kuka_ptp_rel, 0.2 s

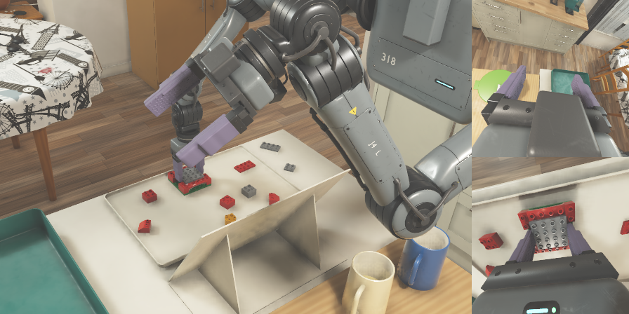R joints 4 75 -50 82 -44 -8 -5, 262 -568 42, 0 1 -100, -100 0 0, 63. L joints 51 -10 -16 101 5 -98 14, 659 52 639, 79 -20 -58, -12 -98 17, 94. Torso joints 680. Base. Camera 939 553 984, -50 -66 -56, -81 59 3

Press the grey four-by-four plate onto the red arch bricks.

R: GRIP(79.7)
